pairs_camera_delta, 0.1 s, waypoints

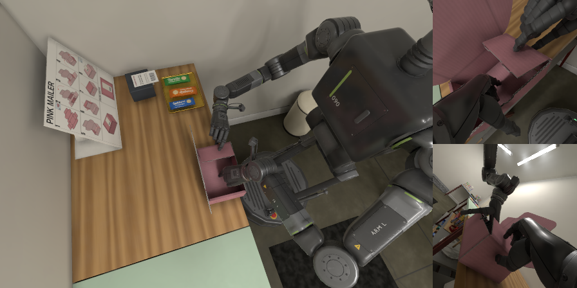R 8 7 871, -26 94 22, 22 28 -94, 26, tips 15 19 124, 15 76 125, 7 44 72, -10 40 65, -21 39 57. L 75 126 879, 17 26 95, 98 -9 -15, 74, tips 15 12 123, 12 -110 121, 7 -44 74, -10 -40 66, -22 -39 60. Base. Camera 1665, 6 -43 -90

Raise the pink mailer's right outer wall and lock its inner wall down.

R: position x=-1 y=+4 z=+2 rotation rx=+1.4 ry=+0.4 rz=+0.1 grip=+29 thumb thumb_x=+0 thumb_y=-13 thumb_z=+0 index index_x=+1 index_y=+29 index_z=-3 middle middle_x=+0 middle_y=+0 middle_z=+2 ring ring_x=+0 ring_y=+0 ring_z=+2 little little_x=+0 little_y=+0 little_z=+2 | L: position x=+5 y=+8 z=+12 rotation rx=+0.2 ry=+3.5 rz=-1.9 grip=-2 thumb thumb_x=+0 thumb_y=-1 thumb_z=+0 index index_x=+5 index_y=+0 index_z=-1 middle middle_x=+0 middle_y=+0 middle_z=+0 ring ring_x=+0 ring_y=-1 ring_z=+0 little little_x=+0 little_y=+0 little_z=+0 | base forward=+0 left=+1 turn_left=+0.0
